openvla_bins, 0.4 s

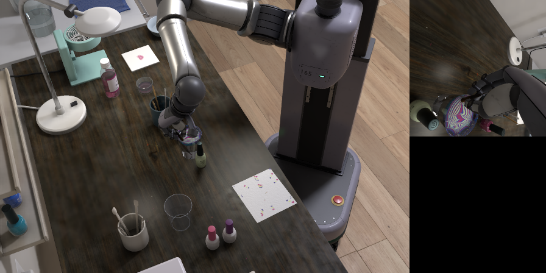R -69 -5 1355, 32 48 82, -94 5 34, 5, tips 13 30 104, 20 48 105, 5 47 105, -8 34 55. Camera 1120, -5 -65 -76

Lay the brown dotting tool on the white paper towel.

128 126 125 128 128 128 0 128 129 128 127 128 128 128 128 128 128 128 127
